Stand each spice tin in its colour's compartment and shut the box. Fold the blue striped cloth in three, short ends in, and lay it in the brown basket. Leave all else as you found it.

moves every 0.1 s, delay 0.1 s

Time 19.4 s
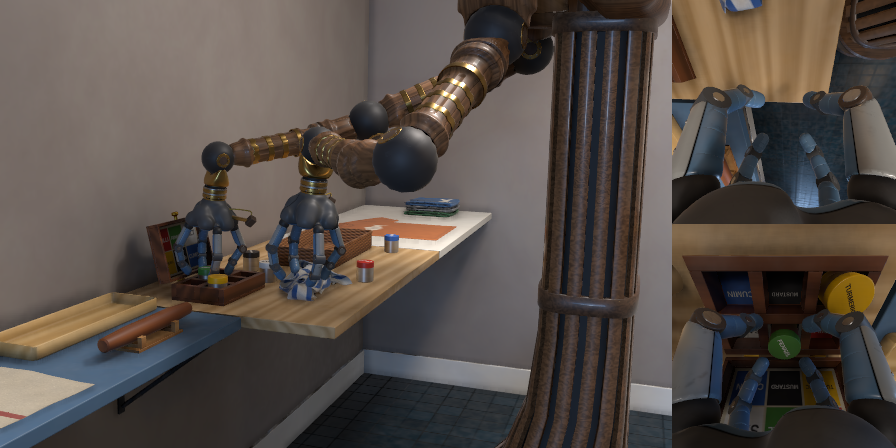C510 R420613746489599505408492461083t500447678i548500679m500549679r451500679e523520781 L484601683489599505591509539079t500550679i550500679m500451679r451500679e532530583

Rt500509498i489500497m500488496r512500497
R503492500m500491497
R503478501t500499502i507500502m500508502r492500502e496492509
R508471509t500496502
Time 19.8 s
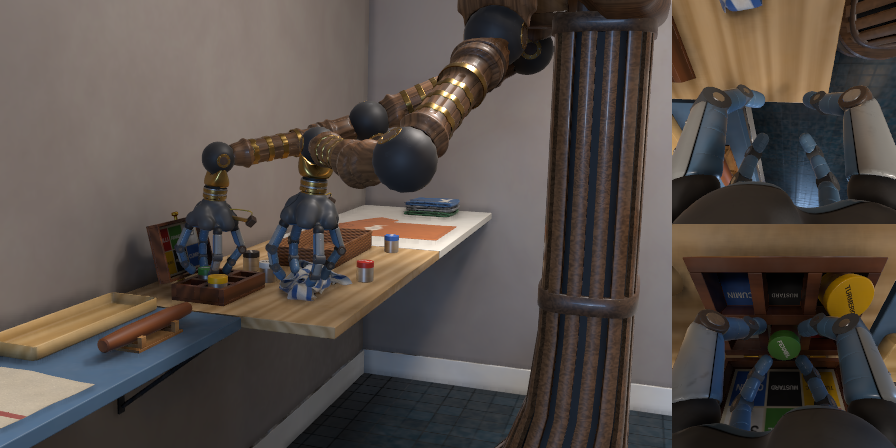C510 R421612745489599505408492461065t500454677i539500676m500539676r461500676e523521782 L484601682489599505591508539079t500550679i550500679m500451679r451500679e532530583

R518473520
R528481531499500499500i504500501
R533491538499500498500
R536498541 L503499506
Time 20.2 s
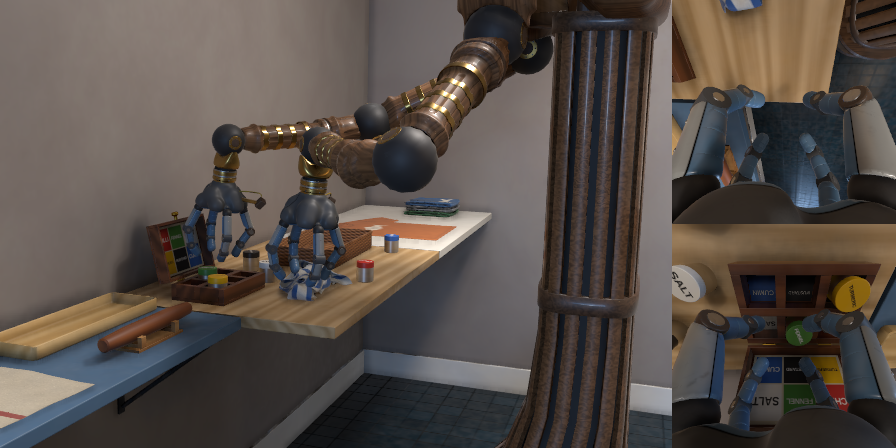C510 R427602753488599505409491461079t500451679i549500679m500549679r451500679e527523801 L484601683489599505591508539079t500550679i550500679m500451679r451500679e532530583

R537500541500500498500e525516544 L508500517
R537500541500500497500e526513541 L513500531
R537500542e528513538 L517500543
R537500542499500497500e531513535 L519499550
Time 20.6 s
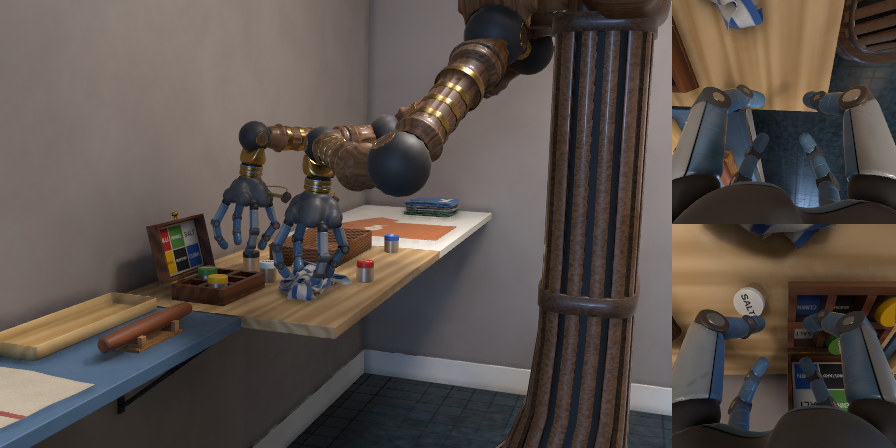C510 R442601771489599504408492461079t500451679i550500679m500550679r450500679e540531822 L487601690489599505592508539079t500550679i550500679m500451679r451500679e528533588

R537500542e532512533 L520499553
R537500542e533511530 L521500553
R538500542500500498500e534510529 L521500552
R537500541 L521500551
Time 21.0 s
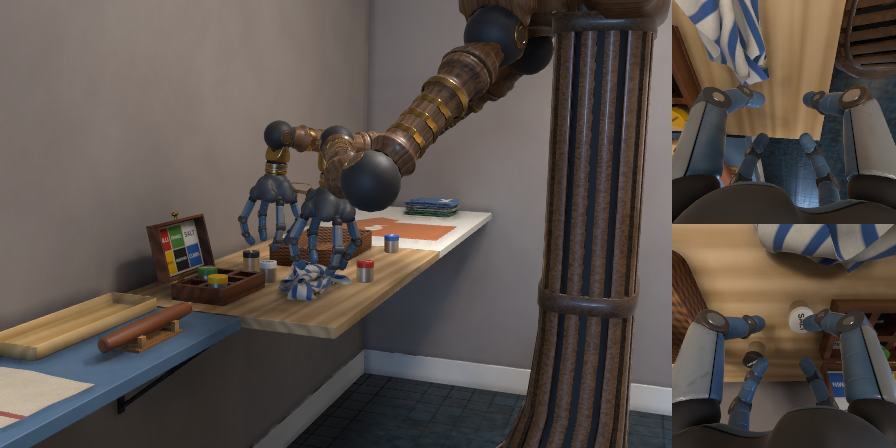C510 R458601789491600503408493461079t500451679i550500679m500550679r450500679e555538838 L495601712489599504591509540079t500550679i550500679m500451679r451500679e517543607

R537500542500500497500 L521500552e484519553
R537500542 L521500552e485515554
R537500542 L520500552e488513555
R537500541499501498500 L520500552e491512555
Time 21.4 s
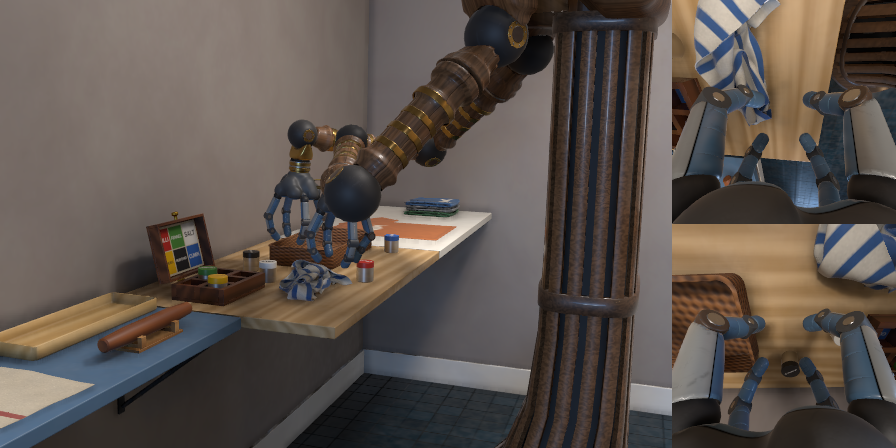C510 R474601806492600503408494460079t500451679i550500679m500550679r450500679e573542850 L503601735489599504591508540079t500550679i550500679m500451679r451500679e510551630

R537500541 L521499551e494510555
R537500541500500498500 L521500550e496507554
R537500541500500497500 L520500551e497504553
R536499540 L519502550e493496552
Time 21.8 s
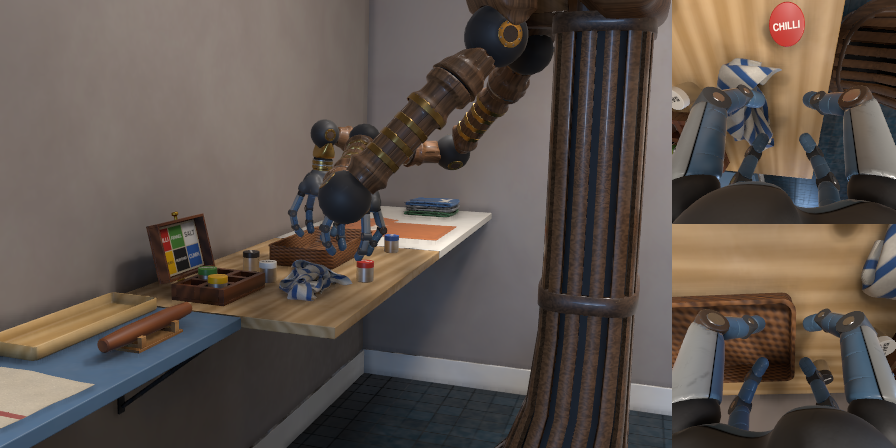C510 R490601825493600502408495461079t500451679i550500679m500550679r450500679e592545858 L512601758489599503591509540079t500550679i550500679m500451679r451500679e507555655

R536499540500500498500 L519507548e487486548
R536499540500500498500 L516511541e492489540
R536499539 L511514528e500497526
R536499538500500498500 L506513516
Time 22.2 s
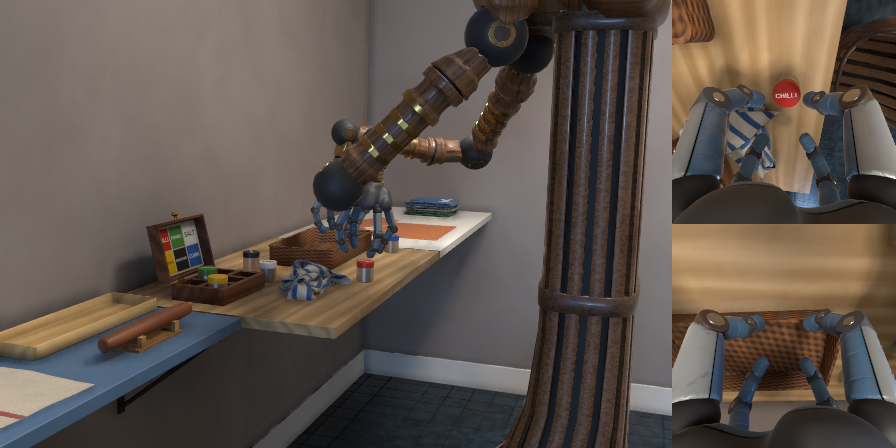C510 R505601843496600502408497461079t500451679i550500679m500550679r450500679e610544864 L520605779489599503591509540079t500550679i550500679m500451679r451500679e504552677

R536499538 L502506505
R535499539500500498500e533491508
R535498540e532489508
R536499539e531490505
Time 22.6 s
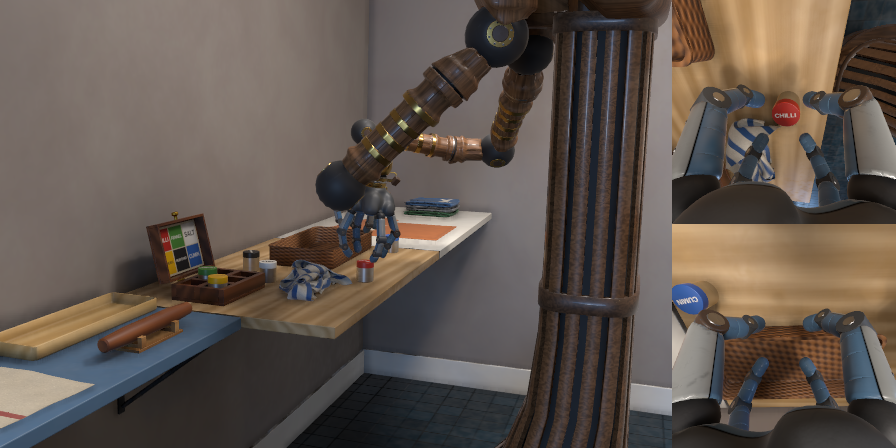C510 R521601860497600501408498461079t500451679i550500679m500550679r450500679e627542867 L522608784489599504591509539079t500550679i550500679m500451679r451500679e505552681

R536500539499500498500 L500500499
R535502539
R533506537
R529510532
